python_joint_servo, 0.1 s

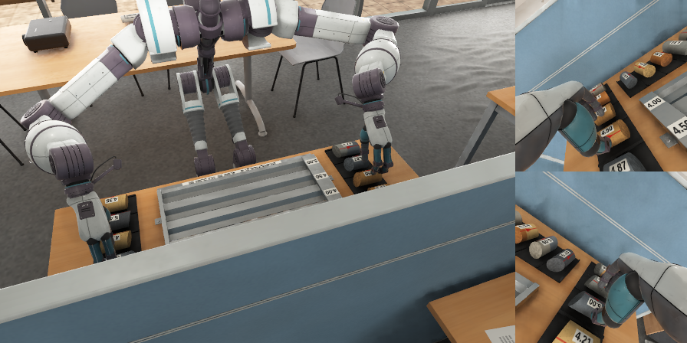R joints 73 60 -28 101 53 -69 23, 808 -452 84, 10 0 -99, 99 3 10, 49, tips 21 23 153, 30 92 155, 6 93 154. L joints 94 73 -61 117 53 -62 47, 739 364 87, 11 -1 -99, -99 3 -11, 48, tips 21 -24 153, 30 -93 155, 6 -93 154. Torso joints 339. Base. Camera 1406 -232 873, -67 21 -71, 31 95 -1
right.servo_j([1.267, 1.053, -0.481, 1.762, 0.929, -1.201, 0.396])
right.gripper.move(0.049)
right.move_thumb(0.021, 0.023, 0.153)
right.move_index(0.030, 0.092, 0.155)
right.move_middle(0.006, 0.093, 0.154)
left.servo_j([1.635, 1.266, -1.069, 2.038, 0.919, -1.075, 0.814])
left.gripper.move(0.048)
left.move_thumb(0.021, -0.024, 0.153)
left.move_index(0.030, -0.093, 0.155)
left.move_middle(0.006, -0.093, 0.154)
torso.move(0.339)
base.move(0.000, 0.000, 0.000)

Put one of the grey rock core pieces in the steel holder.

right.servo_j([1.254, 1.053, -0.481, 1.757, 0.932, -1.184, 0.384])
right.gripper.move(0.048)
right.move_thumb(0.022, 0.023, 0.153)
right.move_index(0.030, 0.092, 0.154)
right.move_middle(0.006, 0.092, 0.154)
left.servo_j([1.636, 1.265, -1.069, 2.038, 0.919, -1.076, 0.815])
left.gripper.move(0.049)
left.move_thumb(0.022, -0.023, 0.153)
left.move_index(0.030, -0.092, 0.154)
left.move_middle(0.006, -0.092, 0.154)
